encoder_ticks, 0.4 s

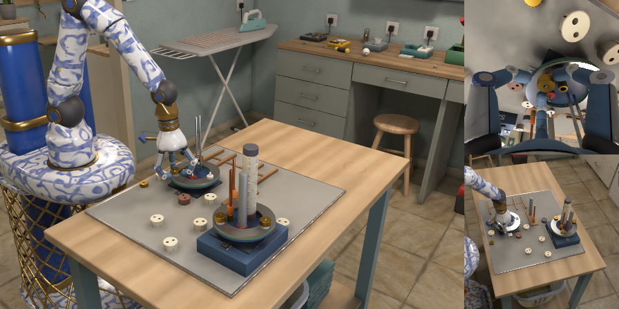R joints -18 12 2 130 -3 32 -59, 403 117 888, 11 2 -99, 15 99 3, 37, tips 0 -26 133, 26 11 133, -22 12 132. Torso joints 487. Base. Camera 1228 -717 1538, -53 72 -45, 80 60 1
1842,2183,2067,3523,2013,2415,1379,37,0,-26,133,26,11,133,-22,12,132,487,0,0,2048

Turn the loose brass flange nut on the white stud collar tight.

1850,2147,2066,3574,2015,2399,1369,35,0,-26,133,22,13,132,-22,13,132,486,0,0,2048
